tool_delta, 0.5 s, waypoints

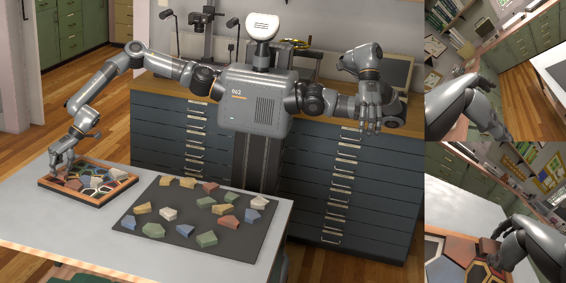R -496 924 1648, -9 99 -13, -77 -15 -63, 18, tips 17 23 123, 26 69 125, 6 45 63, -14 43 56. L 507 606 1493, 0 100 0, 1 0 100, 96, tips 17 13 122, 29 -106 123, 6 -107 125, -18 -107 121. Base. Camera 990, 3 42 91, 100 -6 0

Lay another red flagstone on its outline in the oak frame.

R500499503501500500485t501506499i500493499m500500500r500500500 L500500500 B500500500
